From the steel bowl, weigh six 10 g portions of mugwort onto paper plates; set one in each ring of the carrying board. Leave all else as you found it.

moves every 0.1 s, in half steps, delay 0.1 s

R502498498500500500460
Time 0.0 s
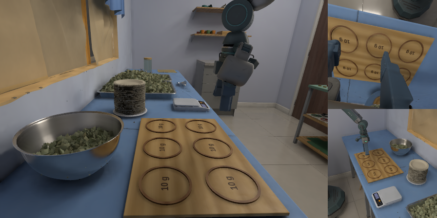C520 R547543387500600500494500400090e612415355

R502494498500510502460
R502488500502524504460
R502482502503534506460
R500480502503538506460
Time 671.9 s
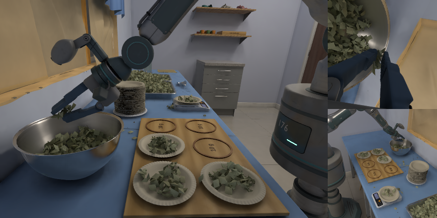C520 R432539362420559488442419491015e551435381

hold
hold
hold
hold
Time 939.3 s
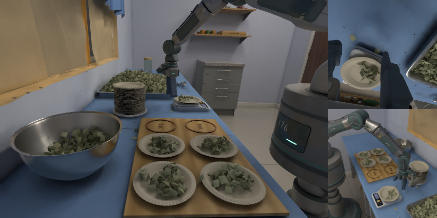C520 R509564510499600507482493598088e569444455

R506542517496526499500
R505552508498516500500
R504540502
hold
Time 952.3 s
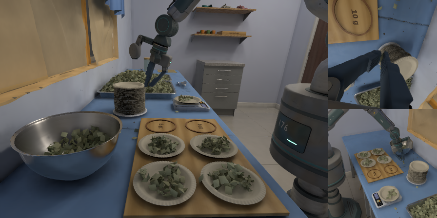C520 R481541452469595509408468524005e568417421

R455496433499490502500
R456496432500488500500
R456496430500488500500
R458496429500490502500
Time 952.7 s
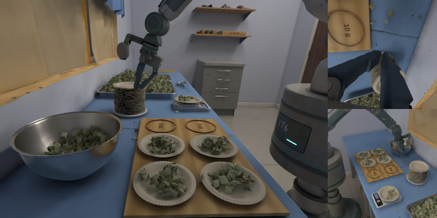C520 R471541439468595506407468517005e564420415

R461496427498490502500
R464496427500490502500
R464496426500490502500
R465496426500490502500
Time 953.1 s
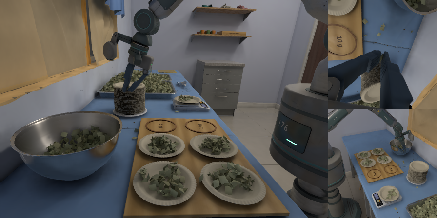C520 R463541424468595504406468511005e560423409

R466496425498490502500
R470496424498490500500
R471496424500490500500
R474498421500490502500
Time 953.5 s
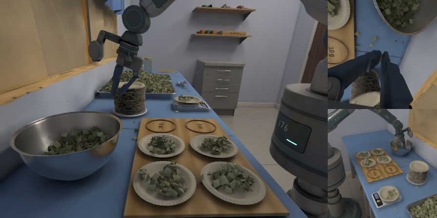C520 R456540410467594502406467504005e556426402

R475498421500490502500
R477494422500490502500
R478496422500490502500
R481498420498490502500
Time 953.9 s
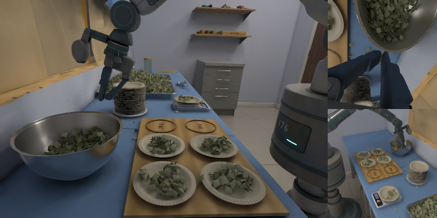C520 R450540394467594500406467498005e553430394

R481496419498490502500
R482496421500490500500
R485496421500490500500
R487496421500490502500
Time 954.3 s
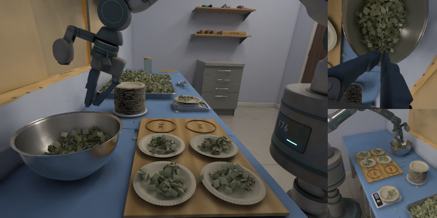C520 R446540378466594497406466491005e551434387

R490496425498492502500
R496498449
R501498480500498500500
R502496500
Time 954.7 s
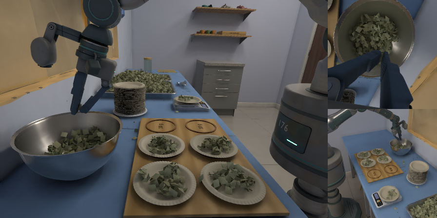C520 R444540364467594495407466486005e550437381

hold
hold
hold
hold
R504498503
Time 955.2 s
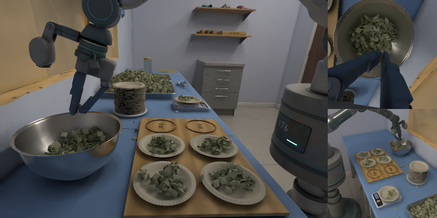C520 R444540364466594495407466486005e550437380

R503498505
hold
hold
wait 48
R500498498500496502510
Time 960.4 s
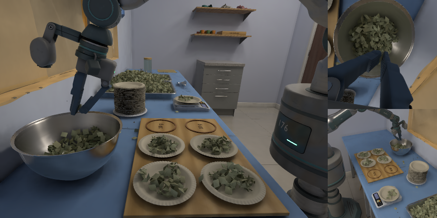C520 R444540364466594495407466486005e550437381

R497504490497484504500
R493510481497472508521
R490514478496464509500
R488514474498462510511
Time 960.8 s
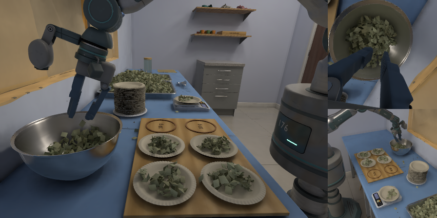C520 R442542361464593490411463475026e550438381

R489514474495462509500
R489514472494464509510
R490516473494464508500
R489514474493462508510
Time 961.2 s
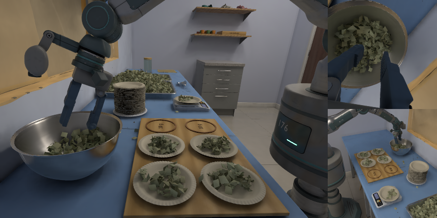C520 R440545356463590478422457454047e548442382

R491514473492462509500
R492514474491462509512
R495514472492462506500
R494514472493462507518
